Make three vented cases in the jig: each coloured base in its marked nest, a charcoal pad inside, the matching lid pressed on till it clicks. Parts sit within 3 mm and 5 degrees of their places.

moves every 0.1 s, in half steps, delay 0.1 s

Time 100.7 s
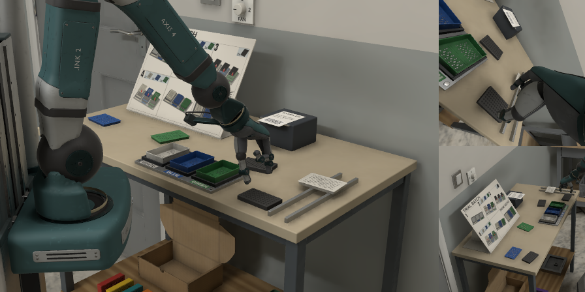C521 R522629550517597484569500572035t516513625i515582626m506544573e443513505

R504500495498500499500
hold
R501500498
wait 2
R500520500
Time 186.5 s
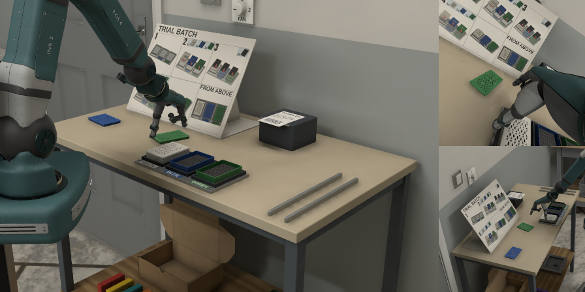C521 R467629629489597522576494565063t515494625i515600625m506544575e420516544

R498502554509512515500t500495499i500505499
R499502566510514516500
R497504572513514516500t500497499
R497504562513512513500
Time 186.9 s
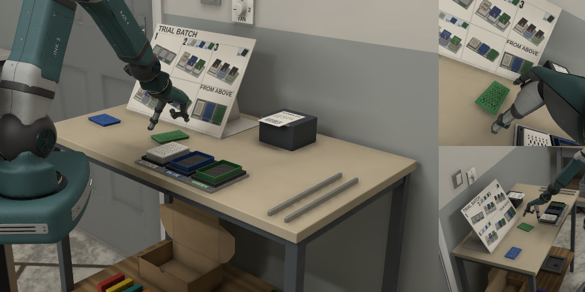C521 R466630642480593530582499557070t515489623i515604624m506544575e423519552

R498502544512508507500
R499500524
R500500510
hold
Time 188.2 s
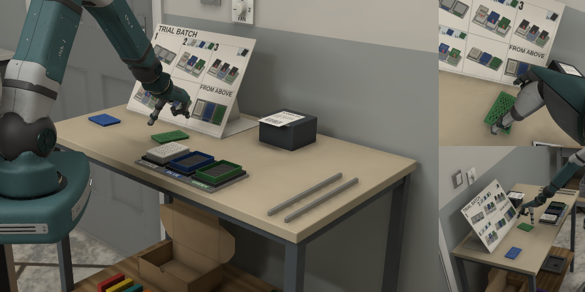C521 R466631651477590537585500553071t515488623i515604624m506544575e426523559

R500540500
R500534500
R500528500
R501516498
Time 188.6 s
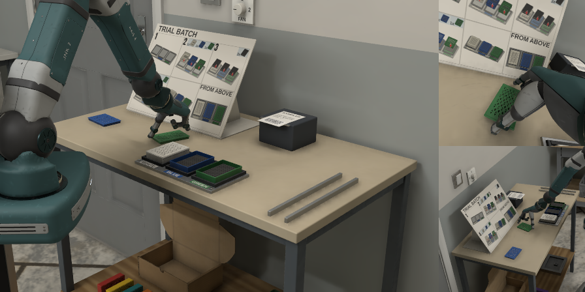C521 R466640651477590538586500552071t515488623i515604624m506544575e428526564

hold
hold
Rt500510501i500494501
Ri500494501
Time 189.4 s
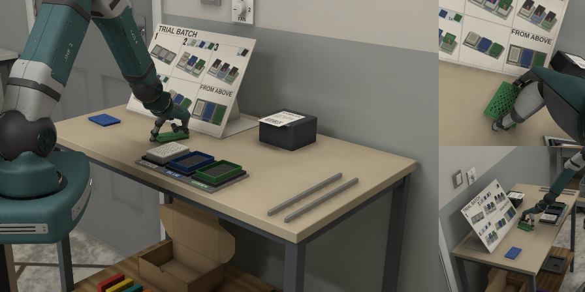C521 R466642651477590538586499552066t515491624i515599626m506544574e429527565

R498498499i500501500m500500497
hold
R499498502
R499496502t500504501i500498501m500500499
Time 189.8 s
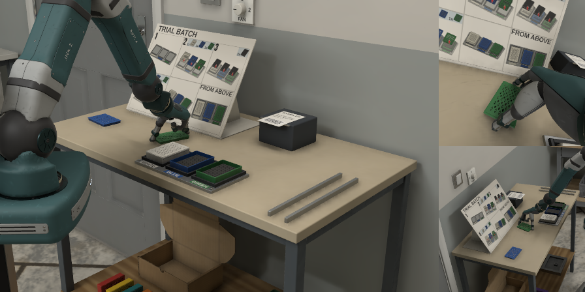C521 R466642651477590538586500552065t515493624i515602625m506544571e429527565

R500496500
R500496500
R500496500
R500494500
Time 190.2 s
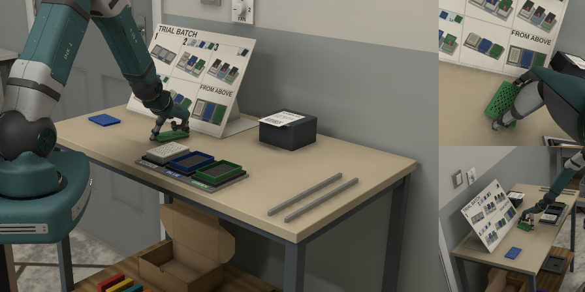C521 R465641651477590538586500552065t515493625i515602625m506544570e429527565

R500494500
hold
hold
hold
R501472498
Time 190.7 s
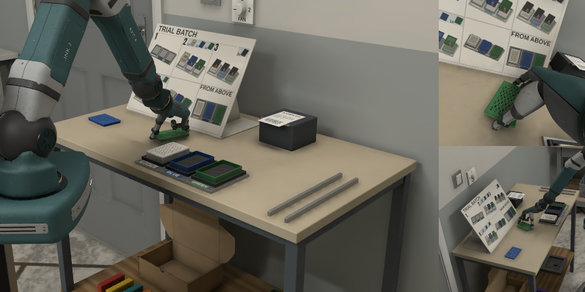C521 R465641651477590538585500552065t515493625i515602625m506544570e428527564

R504446495
R509436476498496493500
R518440458493492487500
R529456434491488480500
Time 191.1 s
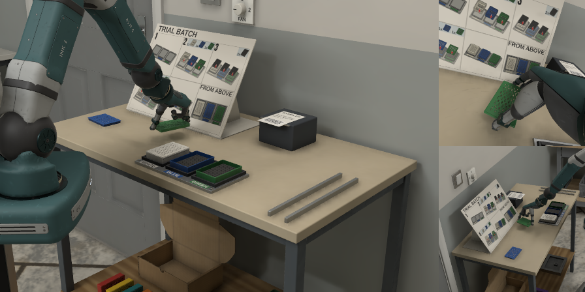C521 R467631649479590538585498553065t515493625i515602625m506544570e426522558

R537472417488488473500
R541484410487488472500
R542490408487490472500
R544496405485492473500
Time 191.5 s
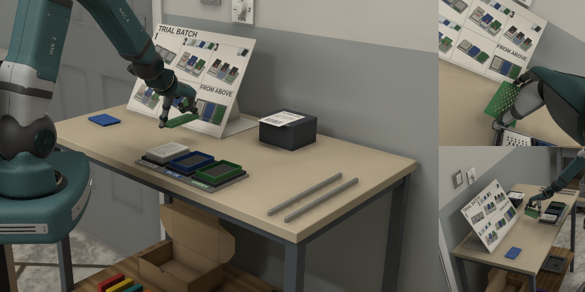C521 R475624630495596528578486561065t515493625i515602625m506544570e421516543

R544498405485494473500
R546498406486498476500
R547500405483500479500
R549502403478500483500
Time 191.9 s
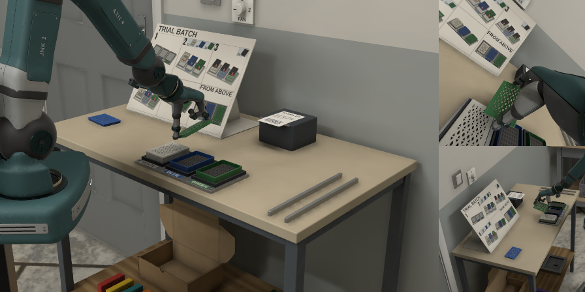C521 R484624612510597520573479565065t515493625i515602625m506544570e419514536

R547500405476498486500
R546500409472498490500
R544500415471496495500
R538500433474496497500
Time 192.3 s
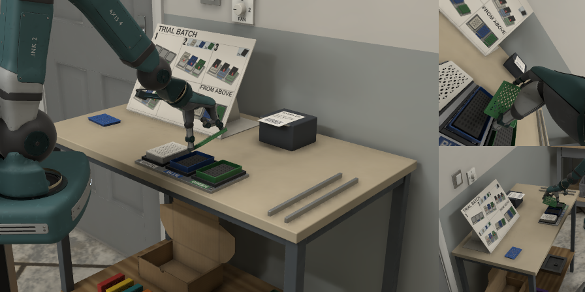C521 R493624592521598503570483570065t515493625i515602625m506544570e416513531

R527500453481496498500
R514500473
hold
R504500495
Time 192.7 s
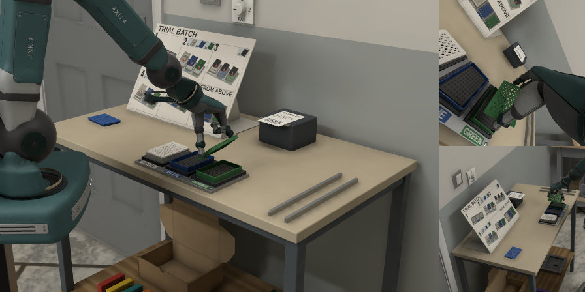C521 R499624581523597490568492573065t515493625i515602625m506544570e416513529

hold
R501500498
hold
hold
hold
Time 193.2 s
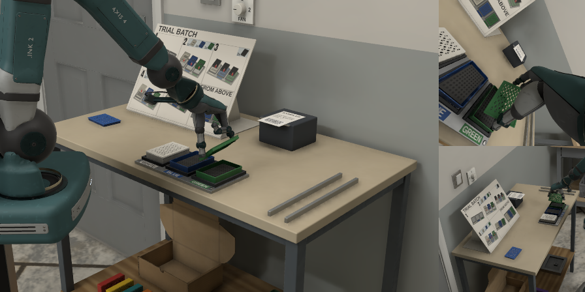C521 R499624581523597490568492573065t515493625i515602625m506544570e416513529

R501518498500500500500
R501534496500502500500
R502532497
R498518499
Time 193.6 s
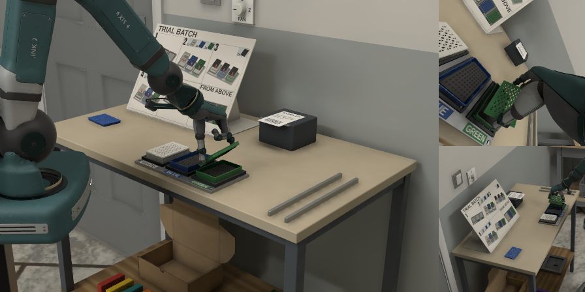C521 R499628580522597490568492573065t515493625i515602625m506544570e419514531

R493508499500500500500
R490502500
R488500499502500501500
R487500500
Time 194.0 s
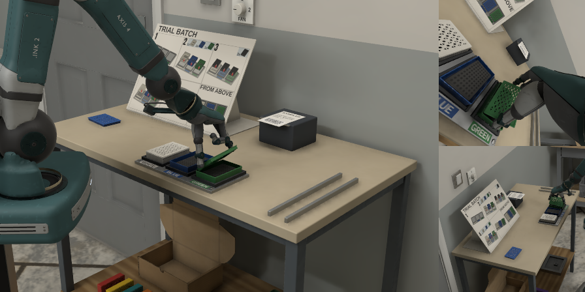C521 R498630580522597490568492573065t515493625i515602625m506544570e420514532

R493504502498500506500
R500506503494500511500t500502500
R504510501493500509500i500496501
R505512497495500506500
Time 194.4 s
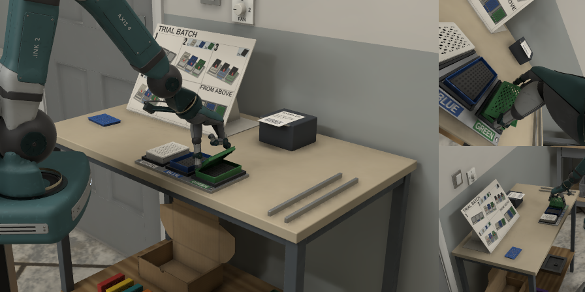C521 R497631580517598487568498573065t515494624i515602625m506544570e421514532

R507512495
R505512494497500500500
R504512495
R502510497
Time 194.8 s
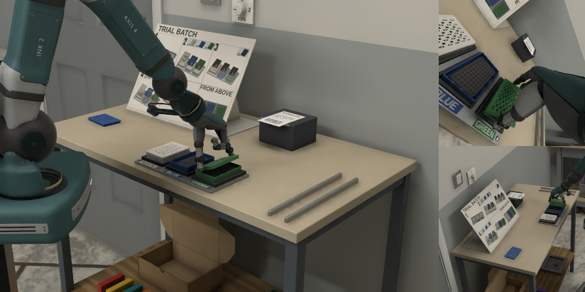C521 R498634580516598486568500573064t515494624i515603625m506544570e424515534

R501510496
R501510496
R504508498
R508506499500500497500
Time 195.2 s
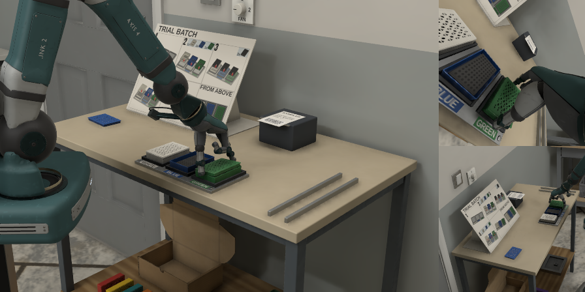C521 R499636579516598485569500573064t515494624i515603625m506544570e425515534

R507504498
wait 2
Ri500498501
Rt500501500i500499500
R500498500t500499500i500501500
Rt500497499i500503499
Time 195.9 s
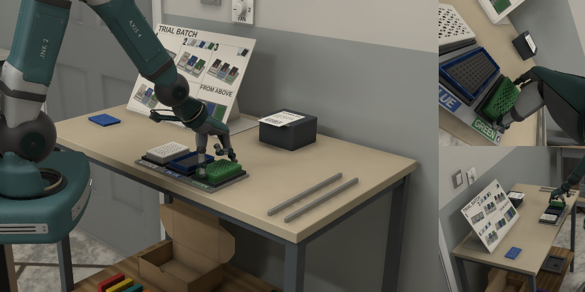C521 R500636579517597485569499573065t516493624i515602625m506544570e426516535

Rt500495499i500505499
Rt500495499i500503499m500500502
Rm500500503
Rt500499500m500500503
Rt500501500m500500502
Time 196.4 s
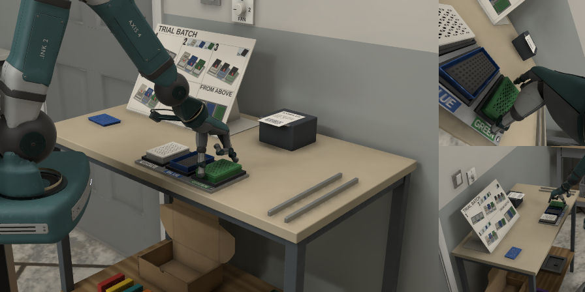C521 R500636579517597485569499573073t515487623i515606624m506544572e426516535

hold
Rm500500501
hold
Ri500499500
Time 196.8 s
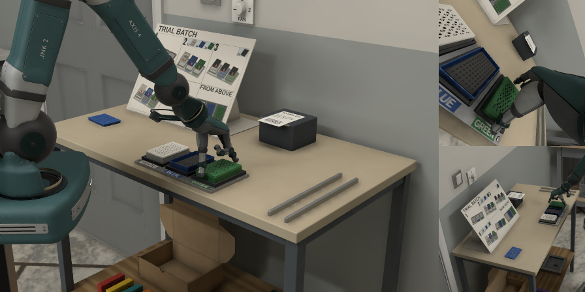C521 R500636579517597485569499573072t516488623i515606624m506544574e426516535

hold
hold
Ri500501500
hold
hold
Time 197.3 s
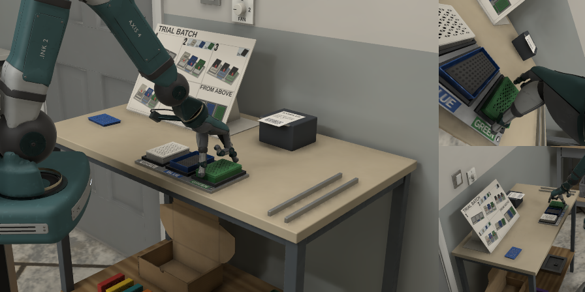C521 R500636579517597485569499573072t516488623i515606623m506544574e426516535

hold
R500492500
R500484500
R499482502499500502500
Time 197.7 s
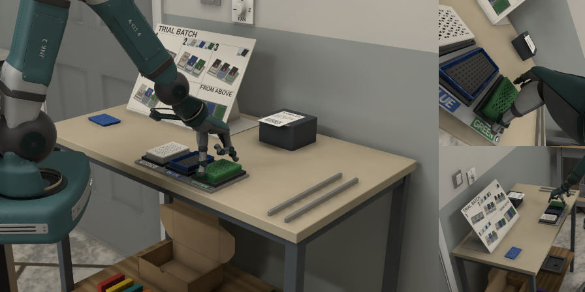C521 R500634579517597485569499573072t516488623i515606624m506544574e425515534

R500486503499498502500
R500492503
hold
hold
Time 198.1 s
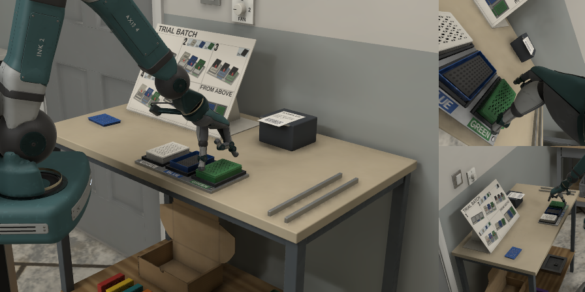C521 R500632579516597485568500573072t516488623i515606624m506544574e424515533

Rt500508502i500494502
Rt500514502i500488502
Rt500514501
Ri500489500
Ri500491499
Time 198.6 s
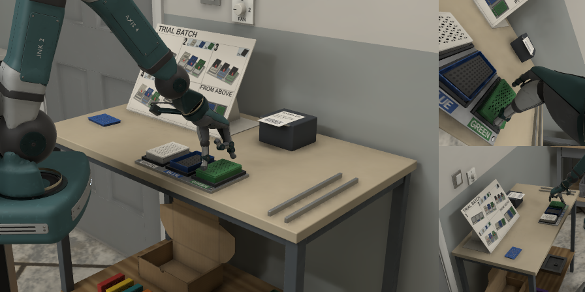C521 R500633579516597485568500573056t516498624i515595626m506544574e424515533

Ri500497500
Rt499501498i500497500
Rt499499500i500494500
Rt500510501i501483499m500500498
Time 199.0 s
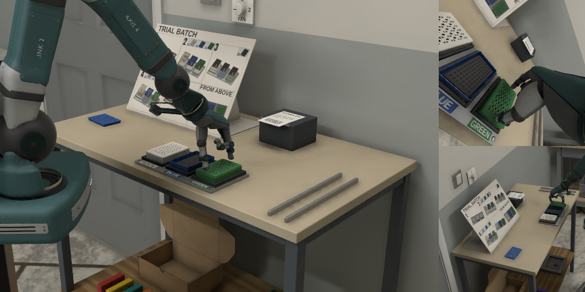C521 R500633579516597485568500573047t516504624i515588626m506544574e424515533

Rt500504500i500497500m500500499
Rt501516499i501491499m500500498
R500504500t500498499i499509500m500500501
R500510500
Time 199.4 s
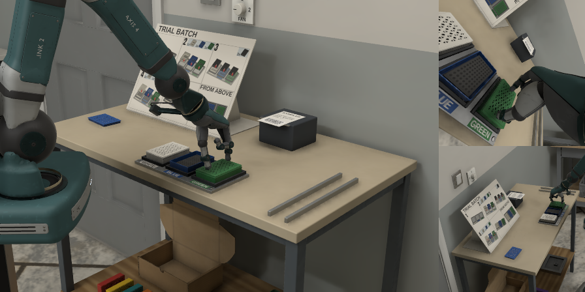C521 R500633579516597485568500573035t515511625i516579625m506544573e424515533

R500514500
R498516499m500500501
R498518499
R501522498
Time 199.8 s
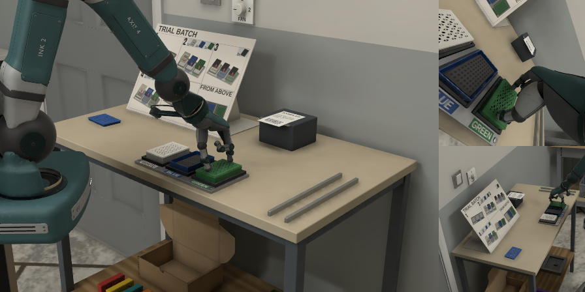C521 R500634579517597485568499573040t515509624i515585625m506544574e425515535

R500522497
Rt500498501i500502501
Ri501502501
Ri501503501
R500518497t501498500i501503500
R498498499
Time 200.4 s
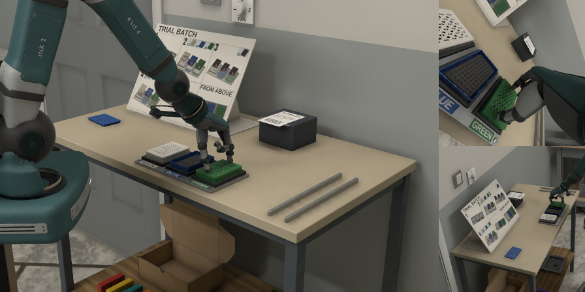C521 R500634580517597485568499573040t515509625i515584626m506543574e425515535

R493476505500498500500t501495500i501505500
R480468525497488498500t500497500i500503500
R462476544497478495500t500497500
R451492558495470493500
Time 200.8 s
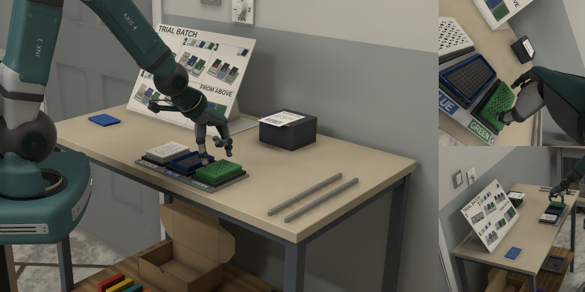C521 R497630583518597485563500577046t516505625i516589626m506543574e420514533

R445498566495466493500t500498500i500502500
R441500571496466492500
R439502574498466493500t500497500i500504500
R438502576498466493500
